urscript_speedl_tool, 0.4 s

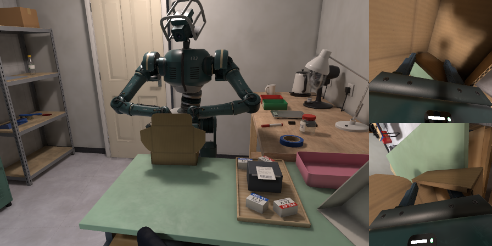R -151 502 1119, -18 72 -67, 16 69 70, 66. L 30 503 1100, -3 74 -67, 5 68 74, 71. Base. Camera 1393, -1 31 95, 100 3 0

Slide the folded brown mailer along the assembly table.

speedl(in_tool([0.037, -0.112, 0.028, 0.00, 0.07, 0.09]), a=5) # right
rq_move(96) # right
speedl(in_tool([0.041, -0.073, 0.033, 0.02, 0.05, 0.06]), a=5) # left
rq_move(85) # left
set_base([0.000, 0.000, 0.002])
